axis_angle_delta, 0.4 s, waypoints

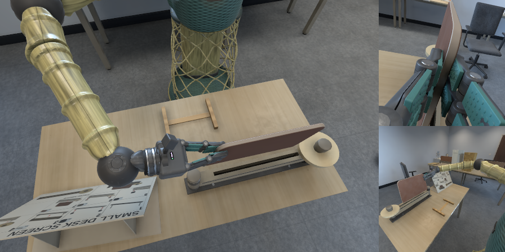R 876 -81 1036, -15 97 -21, 99 13 -10, 11. Base. Camera 1043 -153 1507, -46 2 -89, 7 100 -1

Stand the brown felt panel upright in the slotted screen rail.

position: 0.6 2.6 -2.2; rotation: 0.39 -0.92 0.08 6.7; gripper: 0.0
